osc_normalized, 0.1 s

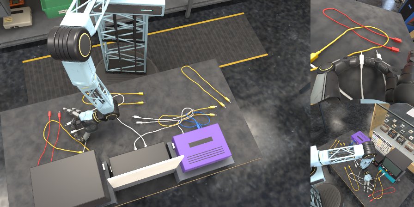R 661 -221 10, 21 -75 -63, -92 -38 14, 10, tips 0 -19 157, 30 125 157, 0 14 161, -30 125 157. Base. Camera 1095 137 1374, -41 5 -91, 0 100 6

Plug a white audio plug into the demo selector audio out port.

[0.000, 0.000, 0.000, 0.000, 0.000, 0.000, 1.00, 0.000, 0.046, -0.030, 0.000, -0.025, 0.019, 0.000, -0.076, -0.055, 0.000, -0.019, 0.012, 0.000, 0.000, 0.000]
